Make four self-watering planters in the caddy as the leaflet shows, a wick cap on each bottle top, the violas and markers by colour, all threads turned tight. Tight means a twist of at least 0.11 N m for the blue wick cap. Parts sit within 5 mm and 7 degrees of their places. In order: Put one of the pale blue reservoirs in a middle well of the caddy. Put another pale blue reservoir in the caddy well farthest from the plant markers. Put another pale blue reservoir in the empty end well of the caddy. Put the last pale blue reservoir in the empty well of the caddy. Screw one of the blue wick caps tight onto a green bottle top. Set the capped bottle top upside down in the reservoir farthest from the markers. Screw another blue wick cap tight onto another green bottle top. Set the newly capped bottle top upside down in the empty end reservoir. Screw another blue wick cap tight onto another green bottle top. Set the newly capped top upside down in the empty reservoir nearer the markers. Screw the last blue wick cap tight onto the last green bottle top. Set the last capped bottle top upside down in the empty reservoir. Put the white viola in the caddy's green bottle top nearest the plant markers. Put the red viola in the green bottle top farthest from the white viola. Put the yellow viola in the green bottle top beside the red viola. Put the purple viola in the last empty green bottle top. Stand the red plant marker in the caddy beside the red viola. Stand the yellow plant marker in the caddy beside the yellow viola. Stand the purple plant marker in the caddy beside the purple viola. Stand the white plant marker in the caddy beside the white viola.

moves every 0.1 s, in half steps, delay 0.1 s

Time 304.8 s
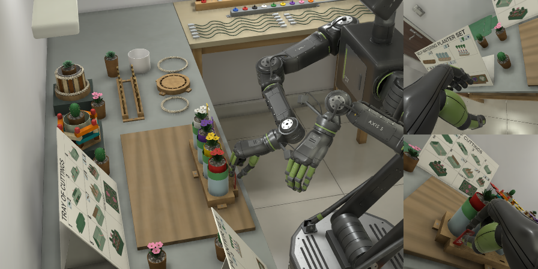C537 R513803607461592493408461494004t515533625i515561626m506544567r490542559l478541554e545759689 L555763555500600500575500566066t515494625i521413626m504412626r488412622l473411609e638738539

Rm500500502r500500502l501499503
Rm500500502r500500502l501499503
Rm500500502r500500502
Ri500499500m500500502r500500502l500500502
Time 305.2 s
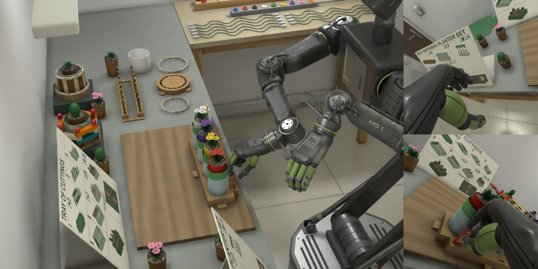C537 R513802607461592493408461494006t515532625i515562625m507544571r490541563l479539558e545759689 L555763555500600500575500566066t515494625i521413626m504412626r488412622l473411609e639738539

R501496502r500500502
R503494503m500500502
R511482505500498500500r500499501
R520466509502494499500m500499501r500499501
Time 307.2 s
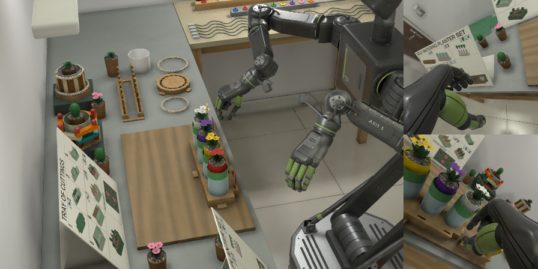C537 R505792676480598495404479480005t515532625i516561625m507543574r490540566l479539560e542742760 L555763555500600500575500566066t515494625i521413626m504412626r488412622l473411609e639738539

R473498603501500494500
R473498601502500492500
R467502585503500488500
R456506561504500483500
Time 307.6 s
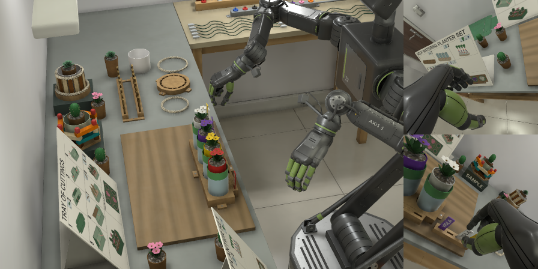C537 R499793698484599496403484480005t515532625i516561625m507543574r490540566l479539560e554741778 L555763555500600500575500566066t515494625i521413626m504412626r488412622l473411609e639738539

R455508534505500481500
R462508511504500483500
R476504498503500488500
R492500498
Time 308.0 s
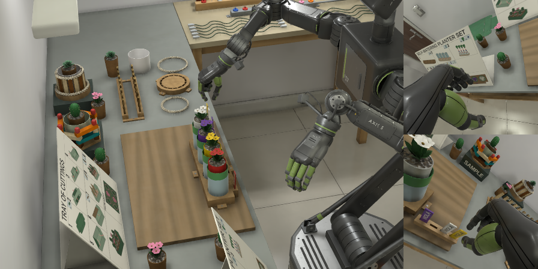C537 R491795707498600499402498480005t515532625i516561625m507543574r490540566l479539560e555740779 L555763555500600500575500567066t515494625i521413626m504412626r488412622l473411609e639738539

hold
hold
hold
hold
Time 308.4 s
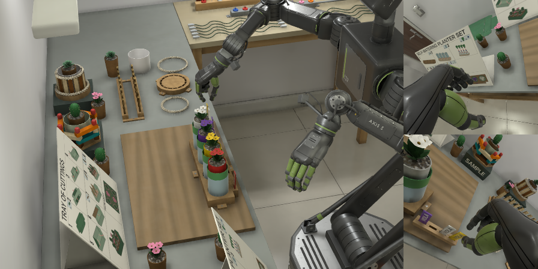C537 R490795706500600499402500480005t515532625i516561625m507543574r490540566l479539560e554740778 L555763555500600500575500566066t515494625i521413626m504412626r488412622l473411609e639738539

hold
R500500502
hold
hold
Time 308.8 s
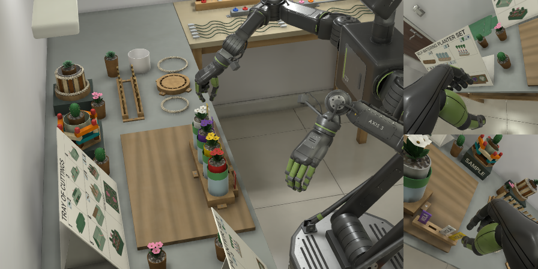C537 R489795706500600499402500480005t515532625i516561625m507543574r490540566l479539560e554740778 L555763555500600500575500566066t515494625i521413626m504412626r488412622l473411609e639738539

R502502500
R502514499
R503526497502500500500
R502528499
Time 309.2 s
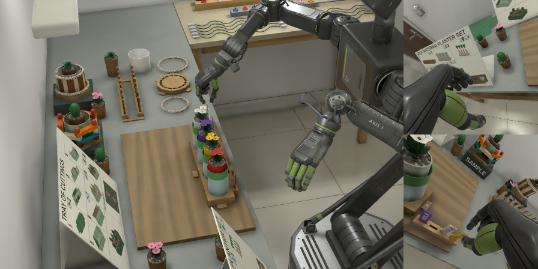C537 R490798706500600500402500480005t515532625i516561625m507543574r490540566l479539560e554741777 L555763555500600500575500566066t515494625i521413626m504412626r488412622l473411609e639738539

R500522500
hold
hold
hold
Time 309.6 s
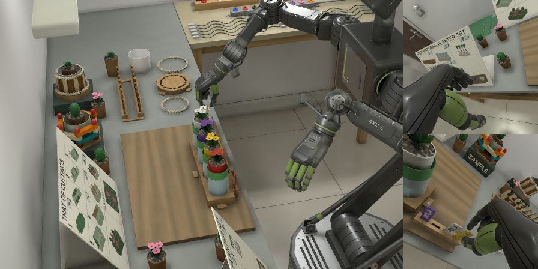C537 R489801706500600500402500480005t515532625i516561625m507543574r490540566l479539560e553743777 L555763555500600500575500566066t515494625i521413626m504412626r488412622l473411609e639738539

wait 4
Rt500506500i500496501
hold
Rt500506500i500495500
Rt500506499i501492499
Rt500505500i501493499
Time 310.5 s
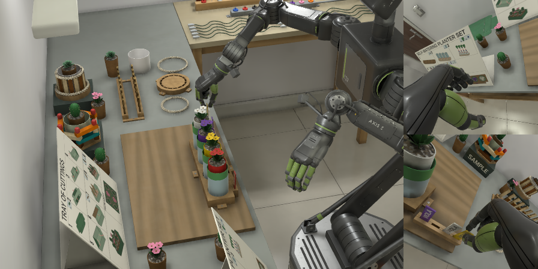C537 R489801706500600500402500480000t515537625i516558626m507543574r490540566l479539560e553743777 L555763555500600500575500566066t515494625i521413626m504412626r488412622l473411609e639738539

Rt501503499i501496499
R504490501t501507497i501493497m500500498r500501498l500501498
R506476501t501508497m500500497r500500497l501500497
R514462503499500506500t500509497i501492497m500500497
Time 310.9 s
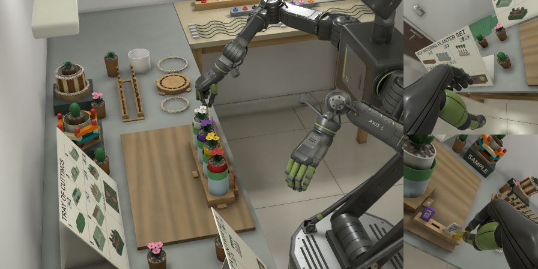C537 R490801706500600500402500480000t515540625i516554626m507543574r490540566l478539559e553743777 L555763555500600500575500566066t515494625i521413626m504412626r488412622l473411609e639738539

R530456503496500516500i501492498m500500497r500500497l501501497
R545462494494500523500t501508498m500500497r500500497l501500498
R554476474496502526500m500500497l500500498
R552490447498504524500m500500497r500500497l500500498
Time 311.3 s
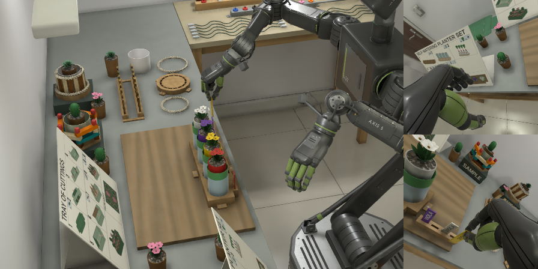C537 R495793705489599498403489480000t515541624i516554626m507543570r490540562l479540556e557741781 L555763555500600500575500566066t515494625i521413626m504412626r488412622l473411609e639738539

R542498420501504521500
R536500404502504517500m500500497r500501498l500501498
R535502399502504517500
R536502402502506517500
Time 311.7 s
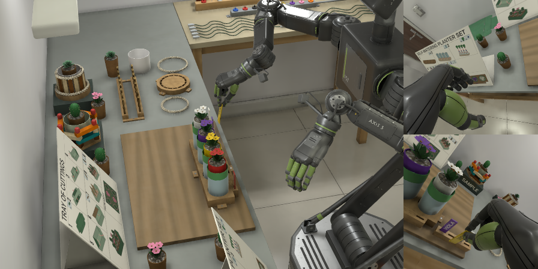C537 R504792689473596499405473483000t515540624i516554626m507543566r490540559l479540553e548744771 L555763555500600500575500567066t515494625i521413626m504412626r488412622l473411609e639738539

R536502404504506515500m500501499r499501499l500501499
R536500404504504515500e458498368
R534500401502504517500e469468359 Le500500500
R534500401502506517500e480456353
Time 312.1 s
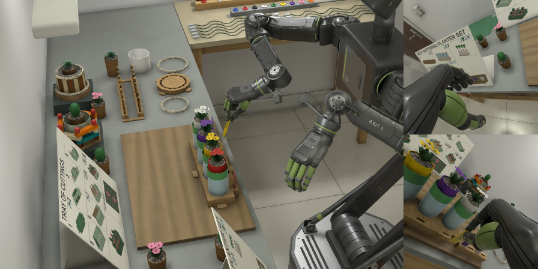C537 R510792668462592503408463486000t515540624i516554626m507544564r490541558l478541552e537746745 L555763555500600500575500566066t515494625i521413626m504412626r488412622l473411609e639737539

R534502403503506515500e498480357 Le498504500
R534498403502504517500
R535504406502504517500
R529502408503504515500e529542390
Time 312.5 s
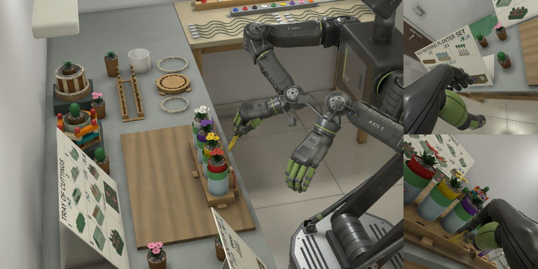C537 R517793645451587506413452489000t515540624i516554626m507544564r490542558l478541552e535742714 L555763555500600500575500567066t515494625i521413626m504412626r488412622l473411609e639738539

R520508418503504513500e531564413
R506510440502502511500e526554443
R496510466
R493508486499500504500
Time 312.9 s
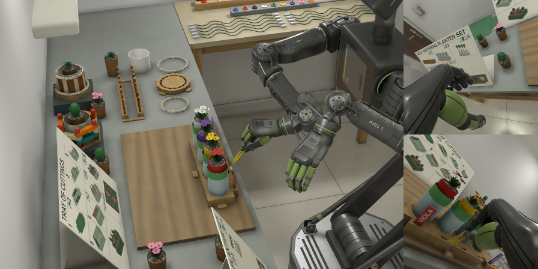C537 R520794628443581510418444490000t515540624i516554626m507544564r490542558l478541552e540752695 L555763555500600500575500566066t515494625i521413626m504412626r488412622l473411609e639738539

hold
R500498502
hold
hold
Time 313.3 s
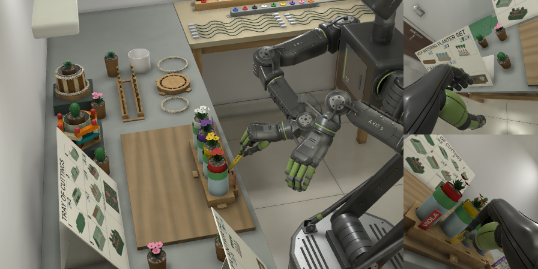C537 R519796625442581510419442491000t515540624i516554626m507544564r490542558l478541552e541753693 L555763555500600500575500566066t515494625i521413626m504412626r488412622l473411609e639738539

R501500502498500501500
R501506502494498507500
R503510503494498509500e504502493
R503510503e504500491
R502506500e504502493
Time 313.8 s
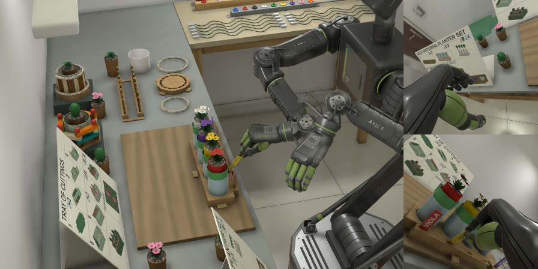C537 R519797625439579507421439492000t515540624i516554626m507544564r490542558l478541552e542753693 L555763555500600500575500566066t515494625i521413626m504412626r488412622l473411609e639738539

R501506502e500500498
R501506502
hold
R501500502
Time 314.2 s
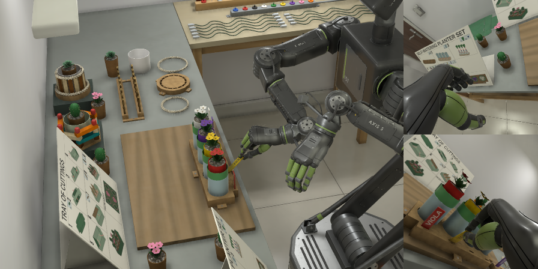C537 R519799625438578507421439492000t515540624i516554626m507544564r490542558l478541552e542753692 L555763555500600500575500567066t515494625i521413626m504412626r488412622l473411609e639738539

R501500502
R501502502
hold
R501498502
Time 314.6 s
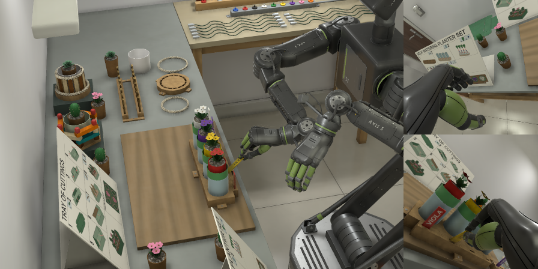C537 R519799625438578507421439492000t515540624i516554626m507544564r490542558l478541552e542754692 L555763555500600500575500566066t515494625i521413626m504412626r488412622l473411609e639738539

hold
hold
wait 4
R498494501501500494500
R494492499503500488500
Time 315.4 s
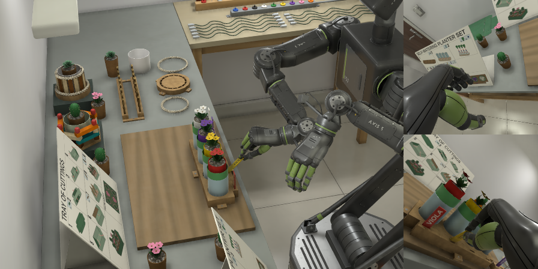C537 R519799625438578507421439492000t515540624i516554626m507544564r490542558l478541552e542754692 L555763555500600500575500566066t515494625i521413626m504412626r488412622l473411609e638738539

R490490498503500486500e496498509
R490490498504500484500
R490492498502500484500
R488492497502500484500t502508498r500501500
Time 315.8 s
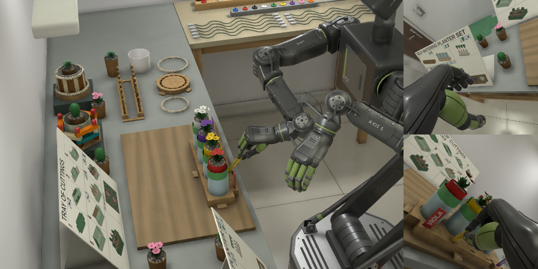C537 R517798624447584509416447490000t515540625i516554626m507544564r490542558l478541552e541753694 L555763555500600500575500566066t515494625i521413626m504412626r488412622l473411609e638738539

R488492499502500484500
R490492500502500484500
R489492502499498485500
R488494505496498485500
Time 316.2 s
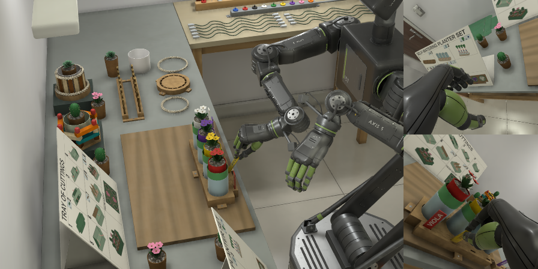C537 R515797624457590511410458490000t515540625i516554626m507544564r490542558l478541552e540751695 L555763555500600500575500566066t515494625i521413626m504412626r488412622l473411609e639738539

R487496509496498485500
R490496508496498485500
R490496508492498490500
R492498508491496496500
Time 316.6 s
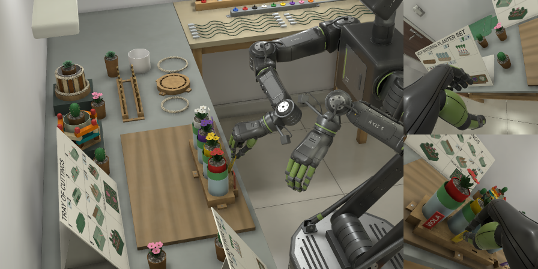C537 R513797624468594507406469489000t515541625i516554626m507544564r490542558l478541552e538750700 L555763555500600500575500566066t515494625i521413626m504412626r488412622l473411609e639738539

R494500509490496500500
R494500509489498502500e494496517
R493502511491498502500e496500517
R494504509493498504500e497504514
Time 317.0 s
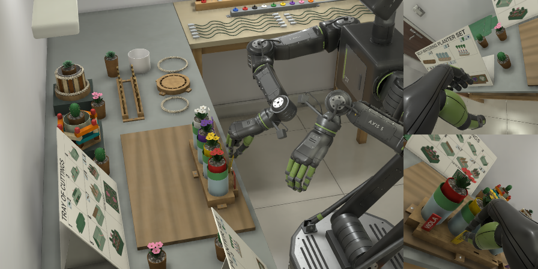C537 R511797626469595500405469489000t515541625i516554626m507544564r490542558l478541552e537750705 L555763555500600500575500567066t515494625i521413626m504412626r488412622l473411609e639739539

R494506507492498506500
R496510507492498506500
R496506507492498506500e498496508
R499508506e500496502
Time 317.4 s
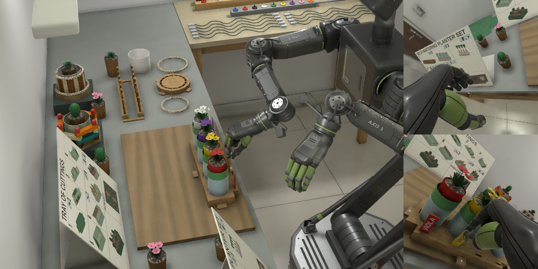C537 R509799627466594494407465489000t515541625i516554626m507544564r490542558l478541552e536752708 L555763555500600500575500567066t515494625i521413626m504412626r488412622l473411609e638739539

R499508504497500503500e500498498
R500510502499500504500e501500494
R500508502499500504500e501500496
R500504502e500500498
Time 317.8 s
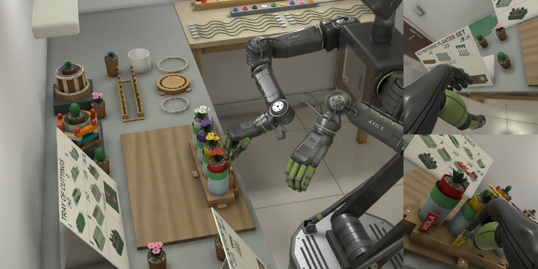C537 R508801627463592491408462490000t515541625i516554626m507544564r490542558l478541552e536751709 L555763555500600500575500566066t515494625i521413626m504412626r488412622l473411609e639738539

Re500500498
hold
hold
hold
hold
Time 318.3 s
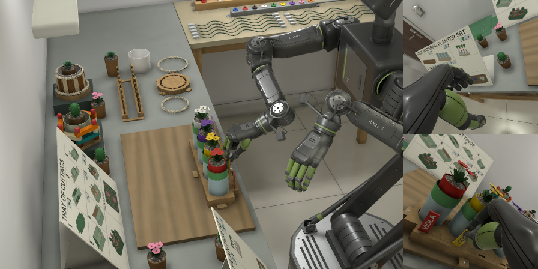C537 R508802627462592491408461490000t515541625i516554626m507544564r490542558l478541552e536751708 L555763555500600500575500566066t515494625i521413626m504412626r488412622l473411609e639738539

Rt501504498i501495498
Rt500501500i500499500
Rt500498500i500502500
Rt500496500i500503500
Rt500492500i499506499m500500502r500499501l500500501
Rt500492499i499509498m500499505r500500503l501498503
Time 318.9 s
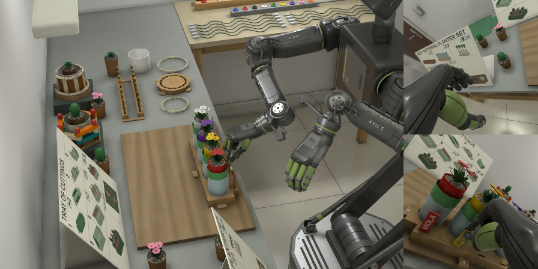C537 R508802627462592491408461490000t515538625i516555627m507544564r490542558l478541552e536751708 L555763555500600500575500566066t515494625i521413626m504412626r488412622l473411609e639738539

Rt500494500m500500506r500500504l501497503
Rt500498500i500503499r500500504l501498503
Ri500500501m499501503r500500503l501499503
R503494503i500498501l500500502
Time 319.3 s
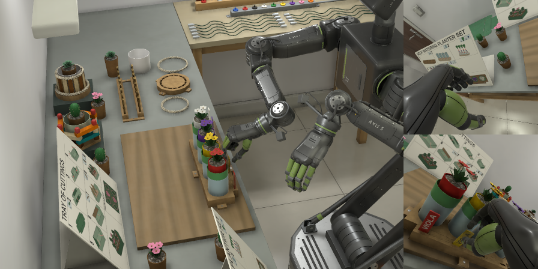C537 R508802627462592491408461490007t515531625i515563625m507544570r490542562l479539556e536751708 L555763555500600500575500566066t515494625i521413626m504412626r488412622l473411609e639738539

R509486504t500501500m500500502r500500502l500500502
R518470509502496499500m500500502
R526458519505492495500l500500502
R526456535506490493500r500499501
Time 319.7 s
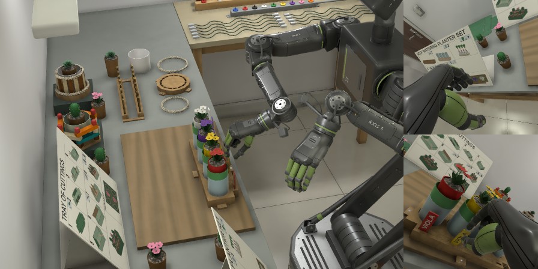C537 R511798628463593492408462488005t515532625i516561626m506544573r490542564l479538558e536749709 L555763555500600500575500566066t515494625i521413626m504412626r488412622l473411609e639738539

R517464558506492491500m500499501
R499480580505494489500r500499501
R483492597503496486500r500499501
R474498605503498486500
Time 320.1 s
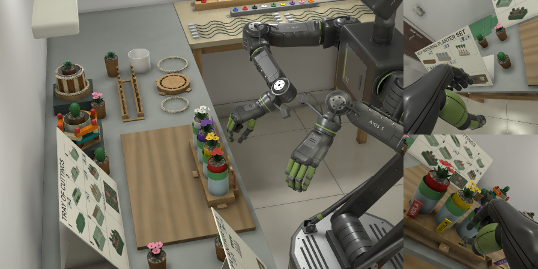C537 R513792642470595493407470481005t515532625i516561626m506543574r490541565l478538559e534743722 L555763555500600500575500566066t515494625i521413626m504412626r488412622l473411609e639738539

R472498606503500488500
R473498604502500490500
R471498604503500488500
R469500604503500488500
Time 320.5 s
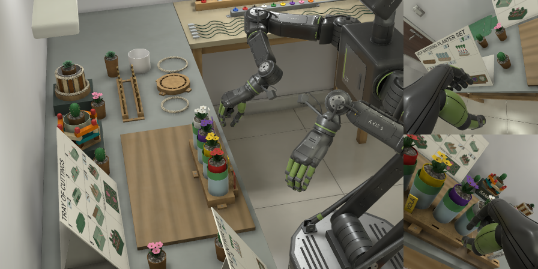C537 R507792665479598495405478480005t515532625i516561626m506543574r490540566l478538559e537740746 L555763555500600500575500566066t515494625i521413626m504412626r488412622l473411609e639738539

R465500594503500486500
R458506572505500481500
R454508546505502479500
R458508521505502481500
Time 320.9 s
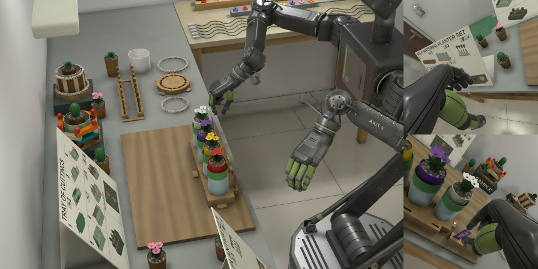C537 R499793683491600498403491480005t515532625i516561626m506543574r490540566l478538559e544739764 L555763556500600500575500566066t515494625i521413626m504412626r488412622l473411609e639738539

R470506503503500486500
hold
R500498502
R501496502500500500500
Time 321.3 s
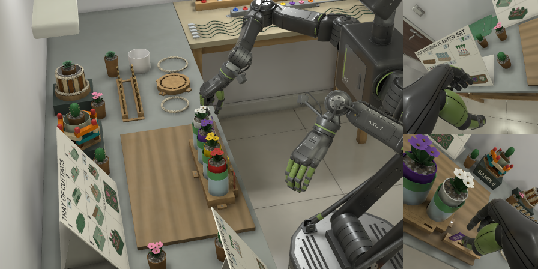C537 R494795684500600500402500480005t515532625i516561626m506543574r490540566l478538559e544739763 L554763555500600500575500566066t515494625i521413626m504412626r488412622l473411609e639738539

hold
hold
R502510500
R502520500
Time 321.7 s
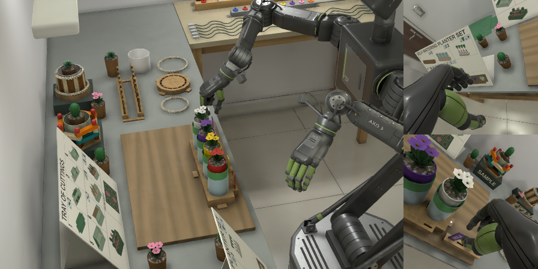C537 R494795684500600500402500480005t515532625i516561626m506543574r490540566l478538559e544739763 L555763555500600500575500566066t515494625i521413626m504412626r488412622l473411609e639738539

R501526502
R501526502
R501520502
R502512500
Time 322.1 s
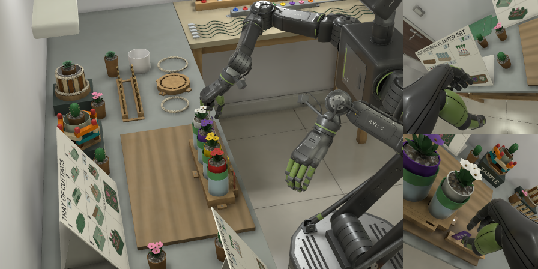C537 R494800684500600500402500480005t515532625i516561626m506543574r490540566l478538559e543741762 L555763555500600500575500566066t515494625i521413626m504412626r488412622l473411609e639738539

hold
hold
hold
Rt500506500i500494500
hold
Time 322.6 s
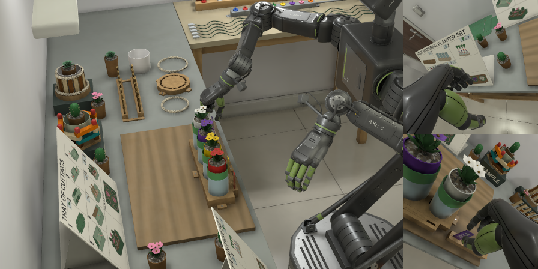C537 R494802684500600500402500480005t515532625i516561626m506543574r490540566l478538559e543742762 L555763555500600500575500566066t515494625i521413626m504412626r488412622l473411609e639738539

Rt500506500i501494500
Rt500505500i501493500
R501490502t500505500
R503476503500500502500t500503499i500497499
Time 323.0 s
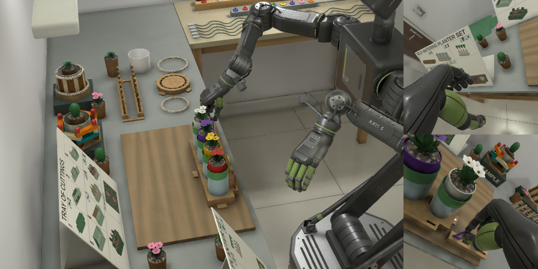C537 R494802684500600500402500480000t515538625i516555626m506543574r490540566l478538559e543742762 L555763555500600500575500566066t515494625i521413626m504412626r488412622l473411609e639738539

R516464504498500508500t501507497i501493497m500500498r500500498l501501498
R534456502498500518500t501507497m500500497r500500497
R547462491498502526500t501509497i501491497m500500497l501501497
R559480469500504533500m500500497r500500497
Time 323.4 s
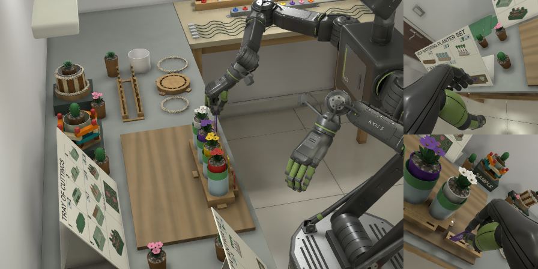C537 R498794684490600499402490480000t515540624i516553625m506543572r490540564l479539557e544740764 L555763555500600500575500566066t515494625i521413626m504412626r488412622l473411609e639738539

R560494440501506537500m500500497r500500497l500500498
R551502416504510536500t501508498m500500497l500500498
R547506400504510534500m500500497r500500497l500500498e454508351
R545506398504510534500e470480328
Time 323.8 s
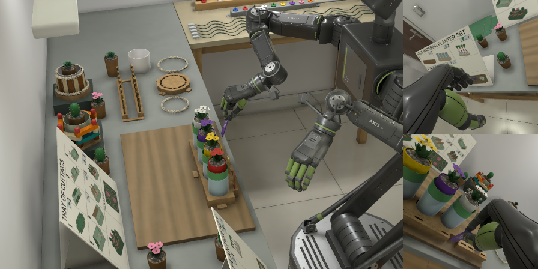C537 R509793669465593502407465485000t515540625i516553626m506544568r490540561l479540555e538742751 L555763555500600500575500567066t515494625i521413626m504412626r488412622l473411609e639738539

R540506405505510532500m500500497r500501498l500501498e488466328
R528510418506510528500e507474345
R515510438503506521500e516486384
R501512463501504513500m500501499r500501499l500501499e515494430
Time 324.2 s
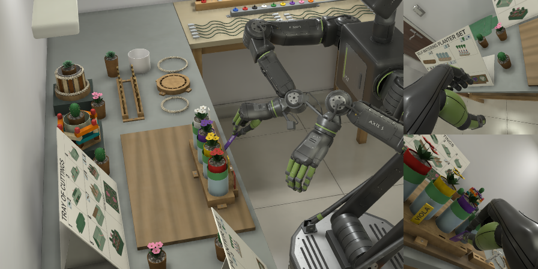C537 R515795649445583508417445490000t515540625i516553626m506544565r490541559l478540553e535737715 L555763555500600500575500566066t515494625i521413626m504412626r488412622l473411609e639737539

R496508485e511496464
R497502497500500502500e503496488
hold
hold
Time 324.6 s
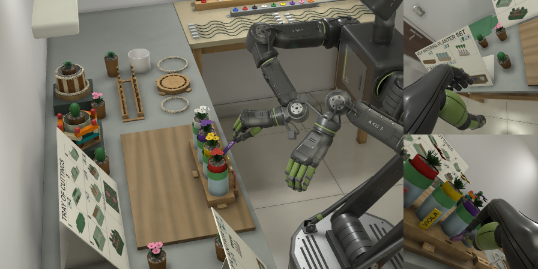C537 R514796645441580509419442491000t515540625i516553626m506545564r490542558l478541552e537736706 L555762555500600500575500566066t515494625i521413626m504412626r488412622l473411609e638738539

hold
hold
hold
R504500501
R508504500e506492485
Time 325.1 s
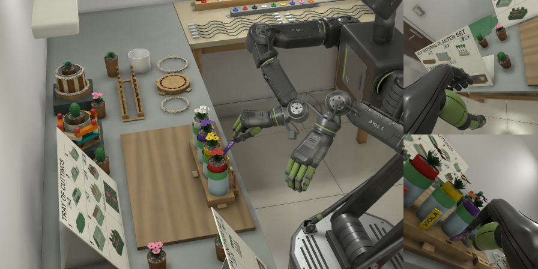C537 R514796645441580509419442491000t515540625i516553626m506545564r490542558l478541552e537736706 L555763555500600500575500566066t515494625i521413626m504412626r488412622l473411609e639738539

R508506500e506494483
R504504499e502502492
R501506502
R501508504
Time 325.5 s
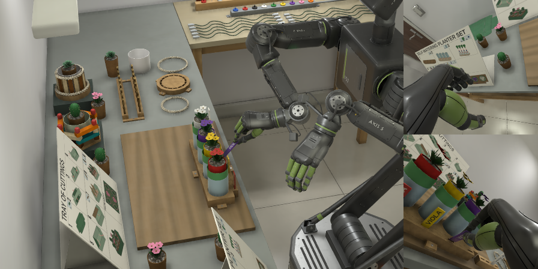C537 R515798645441580509419442491000t515540625i516553626m506545564r490542558l478541552e537736704 L555763555500600500575500567066t515494625i521413626m504412626r488412622l473411609e639738539

R501506502
hold
R501500502
R501502502
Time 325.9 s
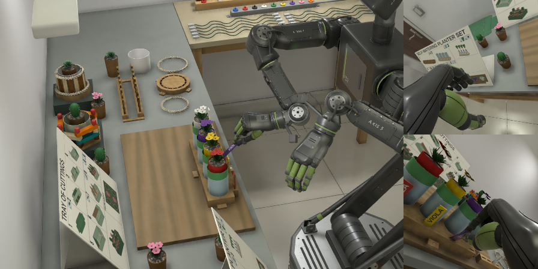C537 R515799645441580509419442491000t515540625i516553626m506545564r490542558l478541552e537737703 L555763555500600500575500566066t515494625i521413626m504412626r488412622l473411609e639738539

hold
R501500502
R501500502
R501502502
